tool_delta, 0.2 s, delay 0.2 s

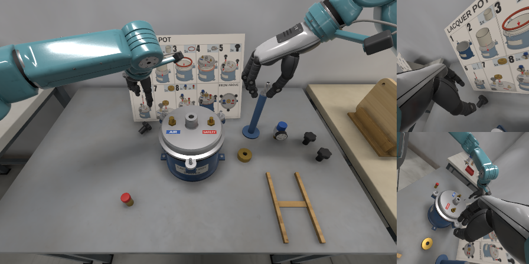R 143 249 326, 0 100 0, -98 0 18, 18, tips 15 30 124, 21 63 125, 4 63 125. L -172 359 441, 0 100 -1, 70 0 -72, 33, tips 15 -13 124, 16 -80 125, 6 -43 74. Base. Head 0 50. Camera 1282, 0 77 64, 100 0 0

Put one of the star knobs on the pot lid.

R500500500t500500500i500500500m500499500 L496476571501501491501t500500500i500500500m500500500
